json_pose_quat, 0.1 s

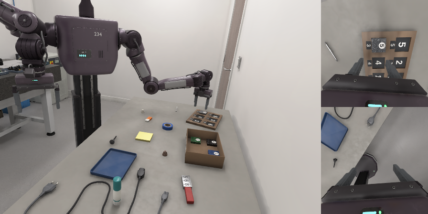R 376 -234 229, 0 0 -100, 0 -100 0, 110. L 226 675 74, 0 -1 -100, 87 49 -1, 66. Base. Camera 1181 -187 530, -81 47 -36, 47 88 8
{"right": {"position": [0.376, -0.234, 0.229], "rotation": [0.000, 1.000, 0.000, -0.001], "gripper": 0.110}, "left": {"position": [0.226, 0.675, 0.074], "rotation": [0.003, 0.503, 0.864, -0.005], "gripper": 0.066}, "base": [0.000, 0.000, 0.000]}

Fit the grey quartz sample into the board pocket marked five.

{"left": {"position": [0.217, 0.707, 0.073], "rotation": [-0.001, 0.469, 0.883, -0.001]}}
